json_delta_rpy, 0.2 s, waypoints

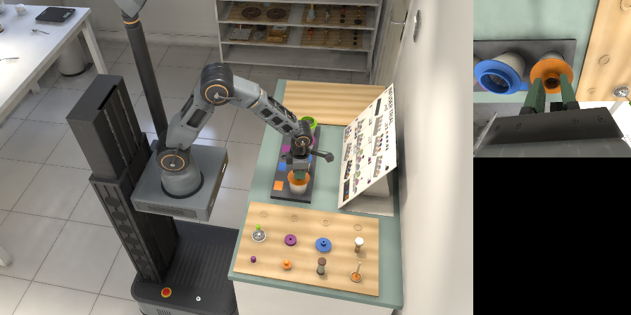R 473 107 111, 0 0 -100, 18 -98 0, 28. Base. Camera 566 -885 1268, -21 65 -73, 97 23 -8

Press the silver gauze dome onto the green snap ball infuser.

{"arm": {"position": {"x": -11.8, "y": -22.5, "z": 19.1}, "rotation": {"roll": 0.0, "pitch": 0.0, "yaw": -0.3}}, "base": {"forward": -0.2, "left": 0.0, "turn_left": 0.0}}
